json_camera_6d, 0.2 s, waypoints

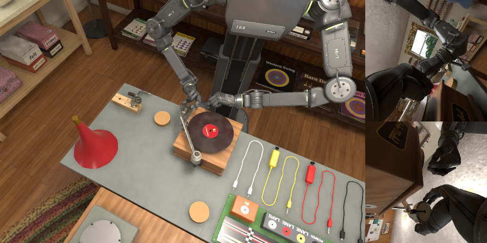R 23 -62 1006, -49 70 -52, 76 4 -65, 50, tips 9 6 104, 21 69 105, 5 69 105, -9 36 47, -18 35 43. L 122 -69 1040, -70 50 50, 70 61 37, 0, tips 13 -38 102, 21 -42 105, 4 -41 105, -8 -35 51, -18 -34 46. Base. Camera 989, 3 -52 -85
{"right": {"position": [0.023, -0.062, 1.006], "rotation": [0.440, 0.710, 0.550, 0.756, 0.038, -0.654], "gripper": 0.050, "thumb": [0.009, 0.006, 0.104], "index": [0.021, 0.069, 0.105], "middle": [0.005, 0.069, 0.105], "ring": [-0.009, 0.036, 0.047], "little": [-0.018, 0.035, 0.043]}, "left": {"position": [0.122, -0.069, 1.040], "rotation": [0.122, -0.608, 0.785, 0.699, 0.614, 0.367], "gripper": 0.000, "thumb": [0.013, -0.038, 0.102], "index": [0.021, -0.042, 0.105], "middle": [0.004, -0.041, 0.105], "ring": [-0.008, -0.035, 0.051], "little": [-0.018, -0.034, 0.046]}, "base": [0.000, 0.000, 0.000]}

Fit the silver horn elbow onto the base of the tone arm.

{"right": {"position": [0.024, -0.062, 1.006], "rotation": [0.440, 0.710, 0.550, 0.755, 0.038, -0.655], "gripper": 0.058, "thumb": [0.012, 0.003, 0.104], "index": [0.020, 0.074, 0.105], "middle": [0.005, 0.075, 0.105], "ring": [-0.009, 0.034, 0.053], "little": [-0.017, 0.033, 0.048]}, "left": {"position": [0.122, -0.069, 1.039], "rotation": [0.119, -0.609, 0.784, 0.700, 0.612, 0.368], "gripper": 0.000, "thumb": [0.013, -0.039, 0.103], "index": [0.020, -0.041, 0.105], "middle": [0.004, -0.041, 0.104], "ring": [-0.008, -0.034, 0.051], "little": [-0.018, -0.034, 0.046]}, "base": [0.000, 0.000, 0.000]}
